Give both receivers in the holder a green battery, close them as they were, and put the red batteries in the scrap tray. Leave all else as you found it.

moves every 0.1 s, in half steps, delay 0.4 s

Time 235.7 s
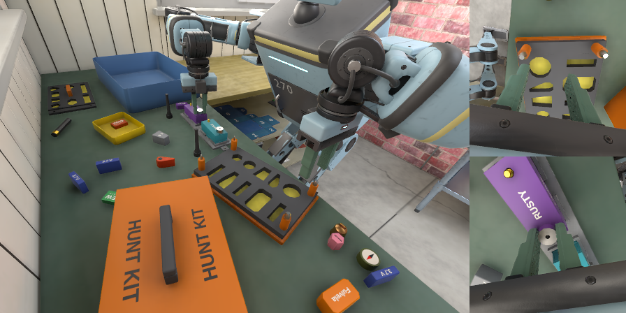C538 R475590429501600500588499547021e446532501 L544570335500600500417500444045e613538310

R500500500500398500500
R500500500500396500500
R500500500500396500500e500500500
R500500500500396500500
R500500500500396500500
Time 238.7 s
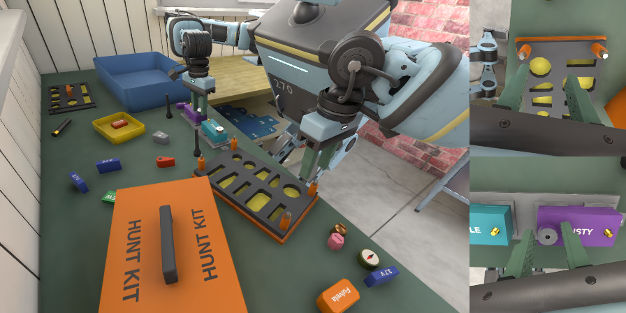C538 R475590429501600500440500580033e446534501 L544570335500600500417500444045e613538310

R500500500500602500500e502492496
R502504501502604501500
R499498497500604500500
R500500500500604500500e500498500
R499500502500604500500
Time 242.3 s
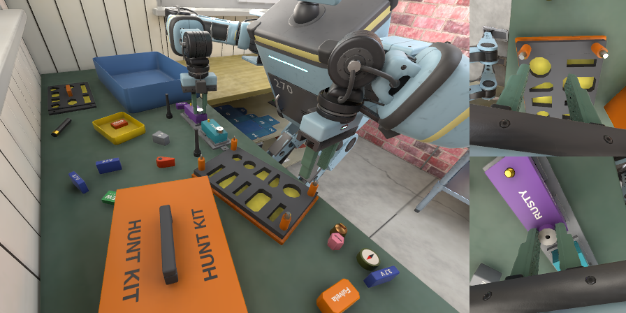C538 R475590429501600500588499548021e446531501 L544570335500600500417500444045e613537310

R500500500499396502500
R500500500499396502500
R500500500500398500500
R500500500500398500500e499502502
R500500500500396500500
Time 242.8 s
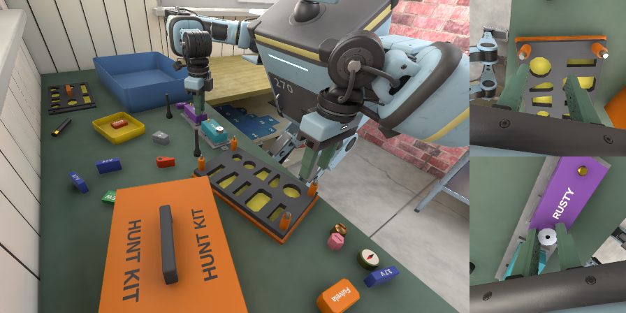C538 R475590429501600500509500600021e446532501 L544570335500600500417500444045e614537310

R500500500500396500500
R500500500500396500500e499500502
R500500500500396500500
R500500500500398500500
R500500500500398500500
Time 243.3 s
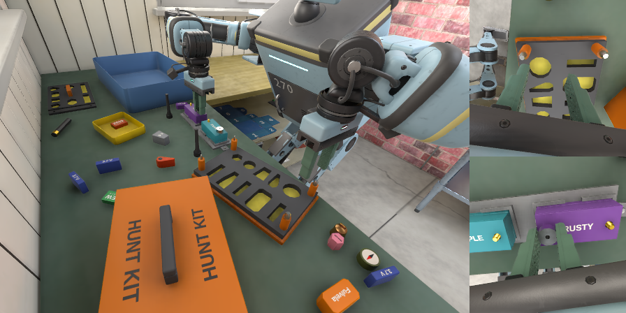C538 R475590429501600501422500562021e446534500 L544570335500600500417500444045e613537310

R500500500500420500500e499500502
R500500500500462500500
R500500500500490500500
hold
hold
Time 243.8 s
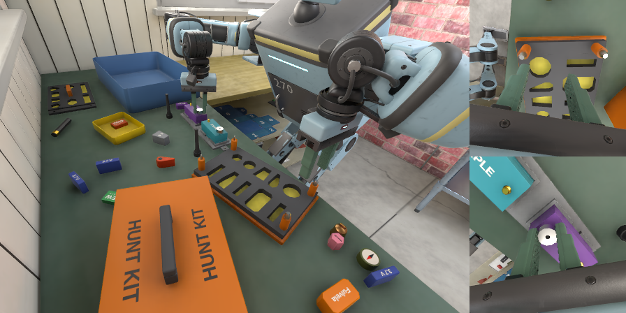C538 R475590429500600501403500476021e446535500 L544570335500600500417500444045e613537310

R500500500500500500512
hold
hold
hold
R500500500500524500500
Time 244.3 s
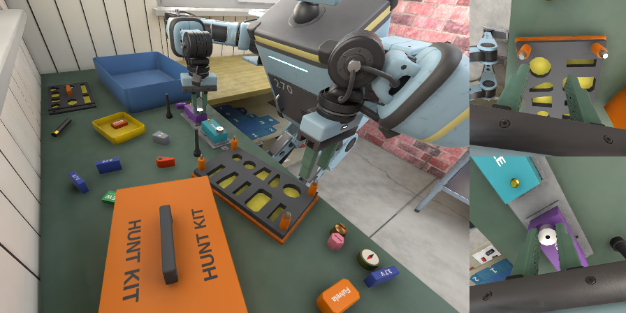C538 R475590429500600501404500472028e446534500 L544570335500600500417500444045e613537310

R500500500500566500500
R500500500500594500500e501496498
R500500500500602500500
R500500500500604500500
R500500500500604500500e500492504
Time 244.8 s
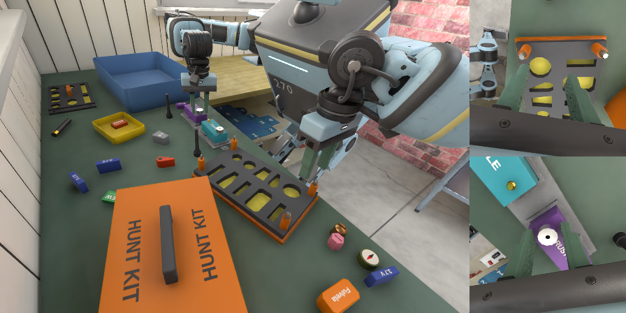C538 R475590429500600501400500495033e446535500 L544570335500600500417500444045e613538310

R500500500499602502500
R500500500499602502500
R500502500500604500500e499496502
R498500499500604500500
R500500500500604500500
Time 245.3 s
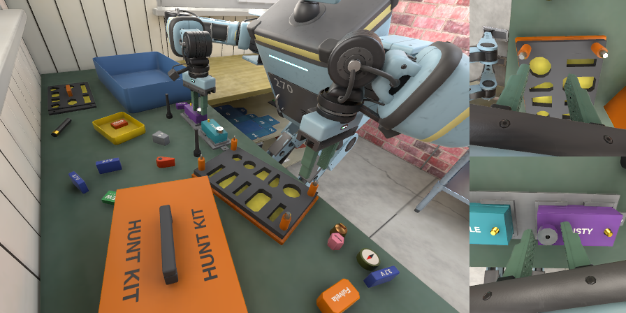C538 R475589429500600500440500580033e446533501 L544570335500600500417500444045e614536310

R500500500500602500500e500494500
R500500500500602500500
R500498500500604500500
R500500500498604499500e501494503
R500502500498604499500
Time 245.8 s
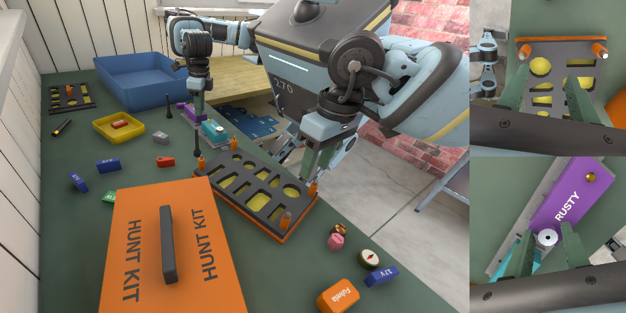C538 R475590429500600500533500594033e446532501 L544570335500600500417500444045e613537310

R500500500500604500500
R500500500500602500500e501492498
R500500500500602500500
R500498500500604500500
R500500500500604500500e500494500
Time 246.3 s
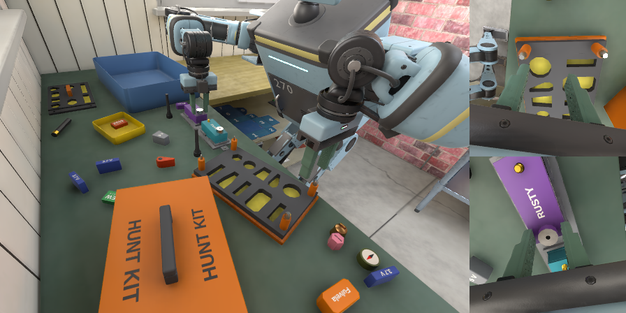C538 R475590429500600500597500524033e446531501 L544570335500600500417500444045e613537310

R500500500498602499500
R500500500498602499500
R500500500500604500500e499492497
R500500500500580500500
R500500500500538500500
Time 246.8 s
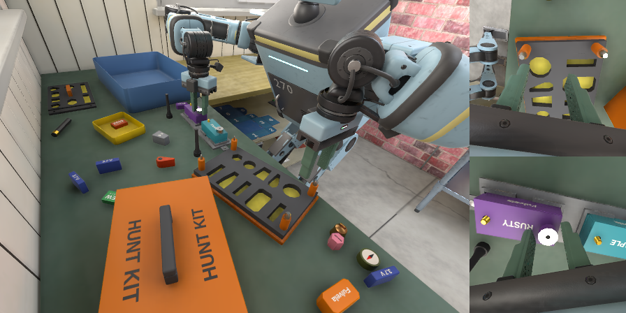C538 R475590429500600500574500432033e446530501 L544570335500600500417500444045e613537310

R500500500
hold
hold
R500500500500500500485
hold
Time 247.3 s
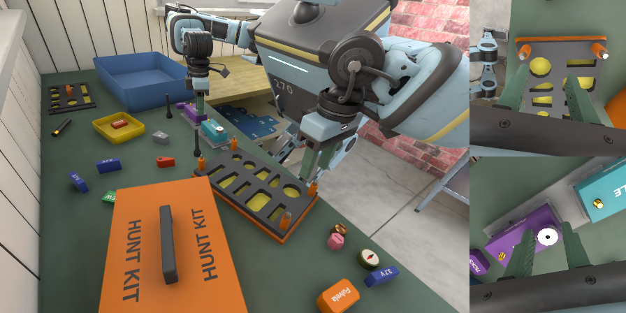C538 R475590429500600500526500403033e446529500 L544570335500600500417500444045e613538310

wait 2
R500500500500476500500
R500500500500434500496
R500500500500406500500e500504500
R500500500500398500500
R500500500500398500500
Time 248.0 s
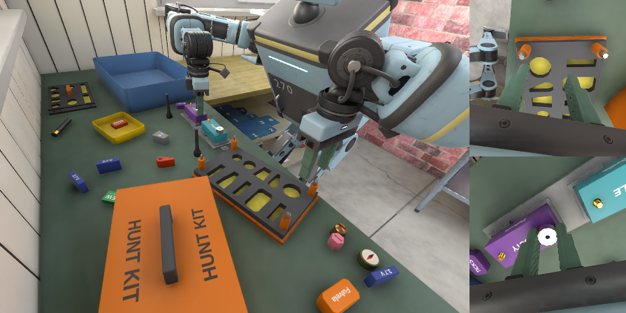C538 R475590429500600500528500404021e446529500 L544570335500600500417500444045e613538310

R500500500500396500500e500504500
R500500500500396500500
R500500500500396500500e501500498
R500500500502396501500
R500500500502398501500
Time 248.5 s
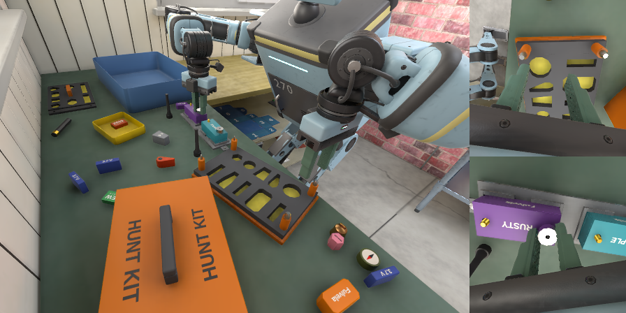C538 R475590429500600500592500462021e446531501 L544570335500600500417500444045e613537310

R500500500500398500500
R500500500500396500500e499502502
R500500500500396500500
R500500500500396500500
R500500500499396502500e500500500
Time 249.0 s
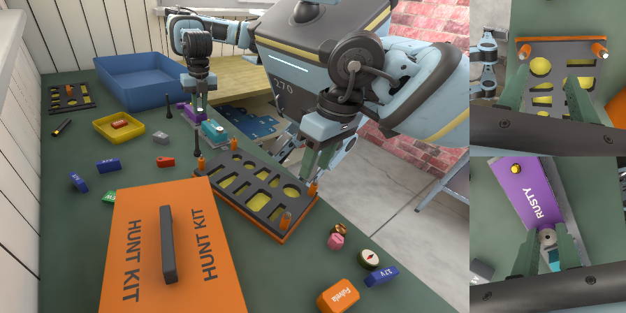C538 R475590429501600500583499556021e446532501 L544570335500600500417500444045e613537310

R500500500499396502500
R498500499500398500500
R498500499500398500500e500500500
R500500500500396500500
R500500500499396502500
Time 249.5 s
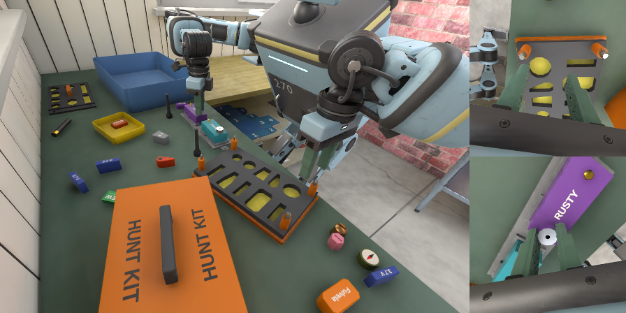C538 R475590429501600500499500600021e446533501 L544570335500600500417500444045e613537310

R500500500499396502500
R500500500500396500500e499502502
R500500500500398500500
R500500500500398500500
R500500500500420500500e500500500
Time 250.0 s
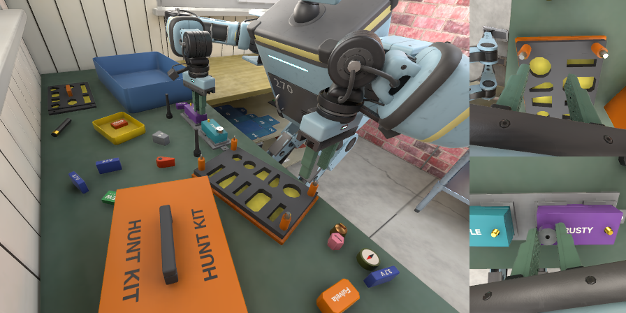C538 R475590429500600500416500554021e446534500 L544570335500600500417500444045e613537310

R500500500500462500500
R500500500500490500500
hold
hold
R500500500500500500512
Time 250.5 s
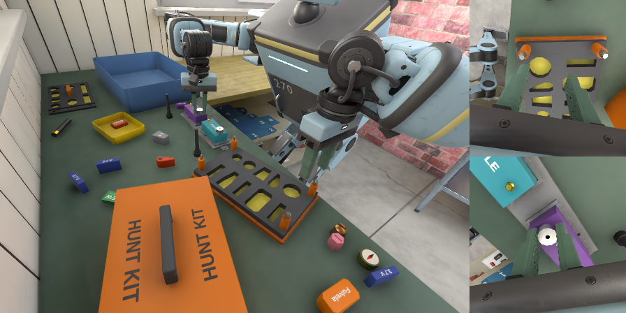C538 R475590429500600500404500473021e446534500 L544570335500600500417500444045e613537310

hold
hold
hold
R500500500500524500500
R500500500500566500500
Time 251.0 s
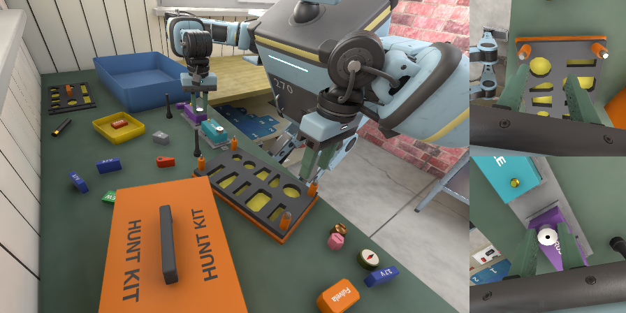C538 R475590429500600500404500472033e446534501 L544570335500600500417500444045e613537310

R500500500500594500500e500494500
R500500500500602500500
R500500500500604500500
R500500500500604500500e501496498
R500500500500602500500
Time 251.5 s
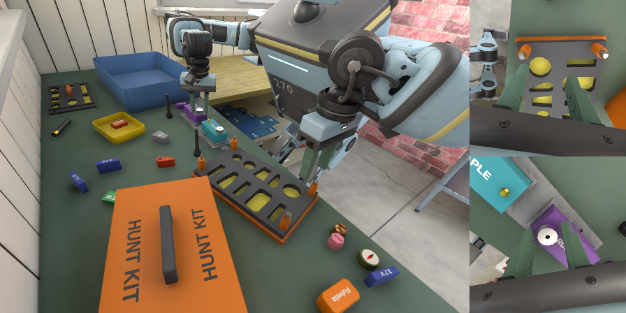C538 R475590429500600500401500514033e446534501 L544570335500600500417500444045e613537310

R500500500500602500500
R500500500500604500500e501496498
R500500500500604500500
R500500500500602500500e501494498
R500500500500602500500
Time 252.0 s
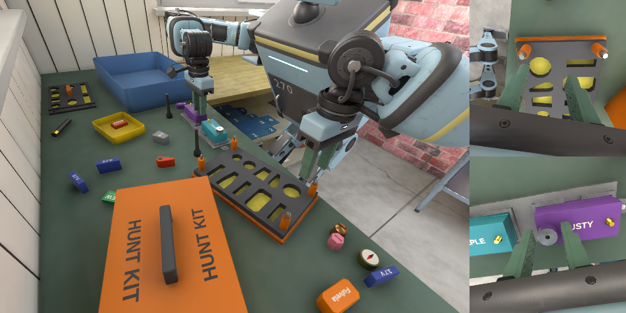C538 R475590429501600500457500590033e446534501 L544570335500600500417500444045e613538310

R500498500500604500500e501490503
R500500500500604500500 Le502494501
R500502500500604500500
R500502500500604500500e499494502
R498496499500602500500
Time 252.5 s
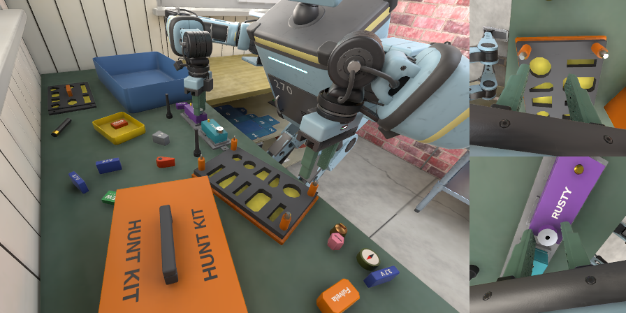C538 R475589429501600500551500586033e446532501 L544569335500600500417500444045e613537310

R500500500500602500500
R501500498498604499500e501496498
R500500500498604499500
R500500500500602500500
R500500500500602500500e502488496
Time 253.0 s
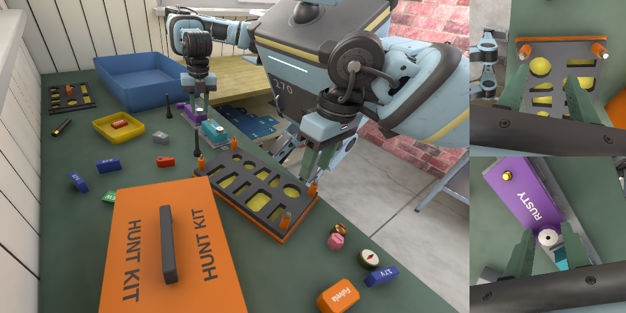C538 R475590429500600500600500505033e446531501 L544570335500600500417500444045e613538310

R500500500500604500500
R500500500500604500500
R500502500501580498500
R500500500500538500500
hold
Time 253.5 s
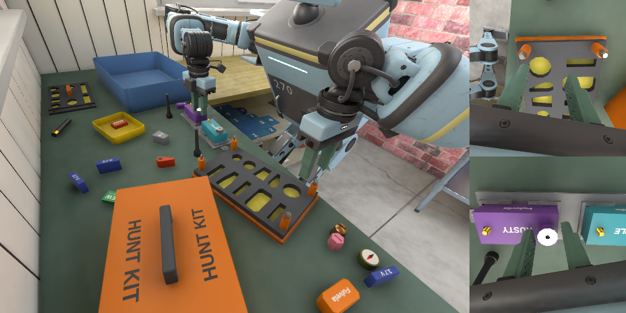C538 R475590429500600500559500419033e446529500 L544570335500600500417500444045e613538310

hold
hold
R500500500498500499485
hold
hold
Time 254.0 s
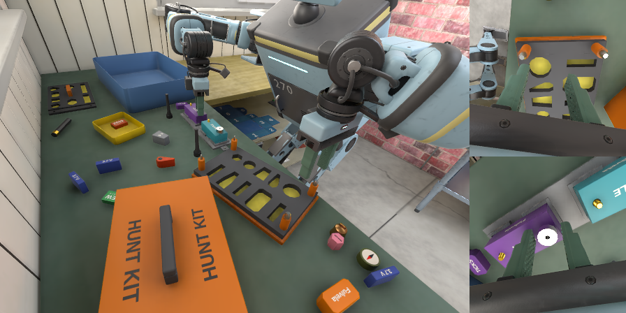C538 R475590429500600500526500404033e446529500 L544570335500600500417500444045e613538310

hold
R500500500502476501500
R500500500502434501496e499496497
R500500500500406500500
R500500500500398500500
R500498500500396500500e500504500
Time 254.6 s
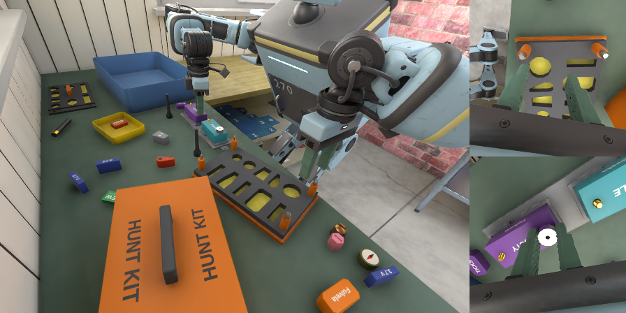C538 R475590429500600500528500404021e446529500 L544570335500600500417500444045e613538310

R500500500500396500500
R500500500500398500500
R500500500502398501500e499504497
R498498499499396502500
R500498500499396502500e500502500
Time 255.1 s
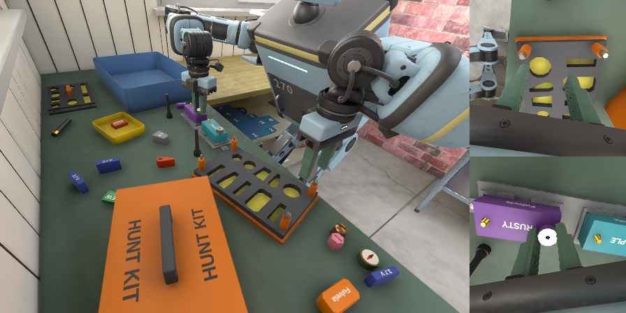C538 R475590429501600499593499463021e446530501 L544570335500600500417500444045e613538310

R500500500500396500500
R500500500502396501500e500502496
R500500500500396500500
R500500500499398502500e500500500
R500500500499398502500
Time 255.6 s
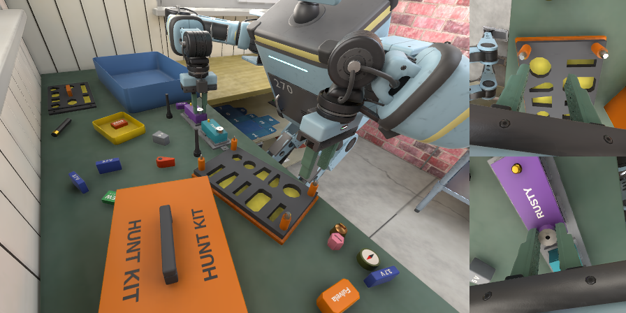C538 R475590429501600499583500556021e446532501 L544570335500600500417500444045e613538310

R500500500500396500500
R500500500500396500500e499504502
R500500500500396500500
R500500500500396500500
R500500500500398500500e500498500
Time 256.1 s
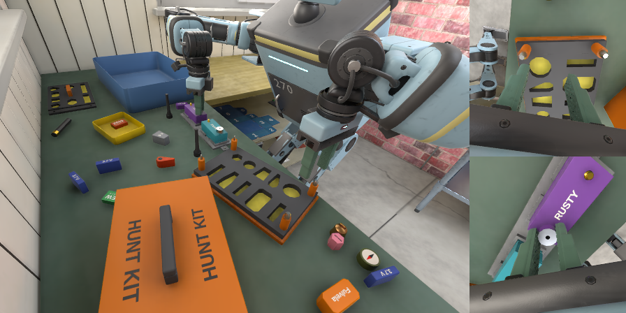C538 R475590429501600500499500600021e446533501 L544570335500600500417500444045e613538310

R500500500500398500500
R500500500500396500500
R500500500500396500500
R500498500498396499500e500500504
R500498500498420499500
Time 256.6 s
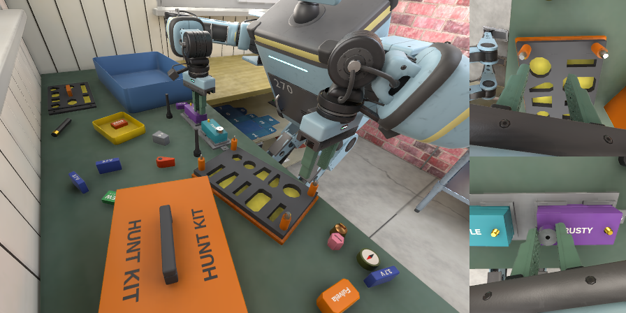C538 R475590429500600501416500554021e446533500 L544570335500600500417500444045e613538310

R500500500500462500500
hold
hold
hold
R500500500500500500512
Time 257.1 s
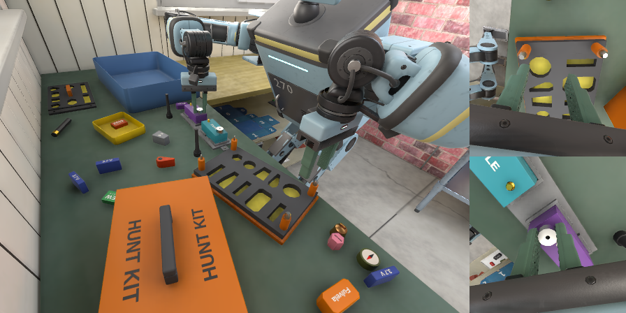C538 R475590429500600500404500473021e446534500 L544570335500600500417500444045e613538310

hold
hold
hold
R500500500500524500500
R500500500500566500500
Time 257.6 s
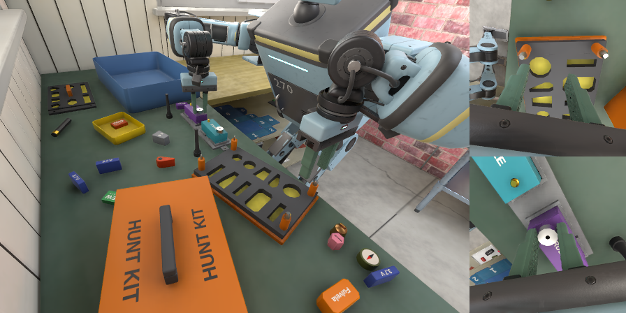C538 R475590429500600501404500471033e446534500 L544570335500600500417500444045e613538310

R500500500500594500500e500494500
R500500500500602500500
R500498500500602500500
R500500500500602500500e500494500
R500500500500604500500
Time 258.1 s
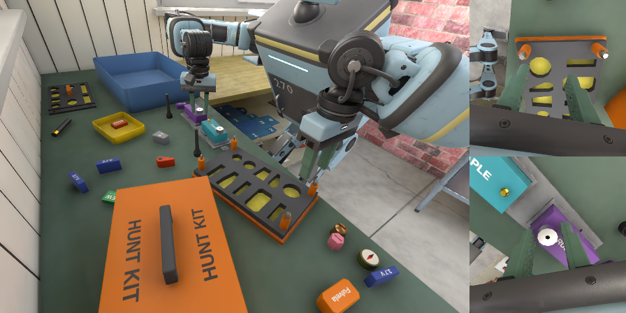C538 R475590429500600501401500514033e446534500 L544570335500600500417500444045e613538310

R500498500500604500500
R500498500500604500500
R500502500500604500500e501490503
R500502500500602500500
R500500500500602500500
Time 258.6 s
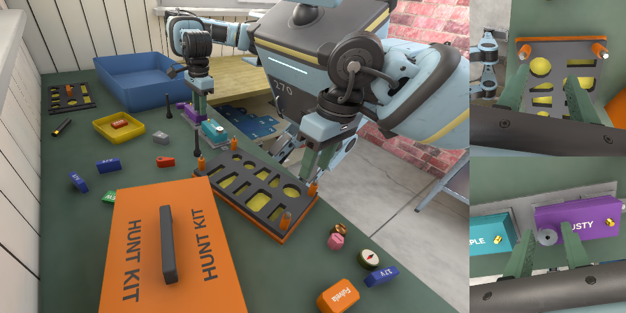C538 R475589429501600500457500590033e446533500 L544570335500600500417500444045e613538309

R500502500500604500500
R500498500500604500500e501494498
R500500500500602500500
R500498500500602500500
R500498500500604500500e501492498
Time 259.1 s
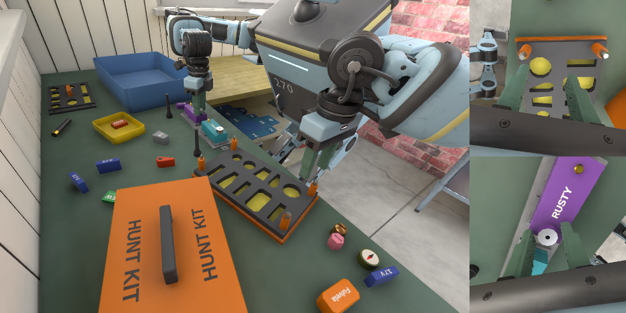C538 R475590429501600500551500586033e446532501 L544570335500600500417500444045e613537310

R500500500500604500500
R500500500500602500500
R500500500500602500500e500488500
R500500500500604500500
R501500498498604499500
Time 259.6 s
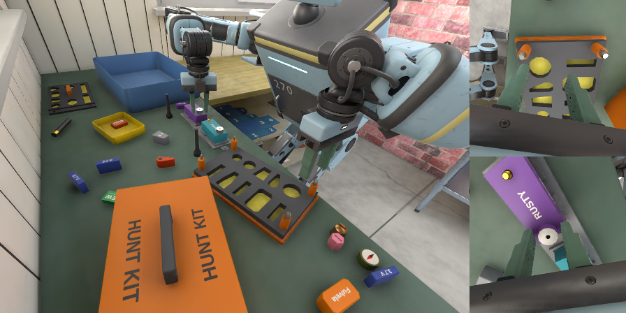C538 R475589429500600500600500505033e446531501 L544570335500600500417500444045e613538310

R500500500498604499500
R499500502500602500500e500492500
R500500500500580500500
R501500498500538500500
R500502500
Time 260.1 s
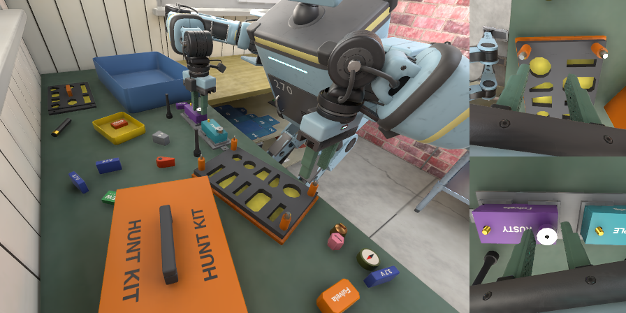C538 R475589429500600499559500419033e446529501 L544570335500600500417500444045e613538310

hold
hold
R500500500500500500485
hold
hold
hold
